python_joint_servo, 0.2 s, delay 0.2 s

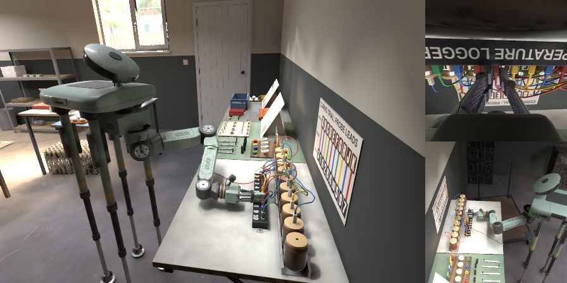R joints -56 94 111 123 3 -90 69, 835 80 879, 91 41 -10, -41 91 -2, 11. Torso joints 602. Base. Camera 1137 -781 1501, -49 79 -38, 86 51 -3
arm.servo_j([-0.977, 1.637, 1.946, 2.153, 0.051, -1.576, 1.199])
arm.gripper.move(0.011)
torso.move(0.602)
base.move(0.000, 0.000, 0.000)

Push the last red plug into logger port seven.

arm.servo_j([-0.975, 1.636, 1.949, 2.151, 0.065, -1.580, 1.194])
arm.gripper.move(0.026)
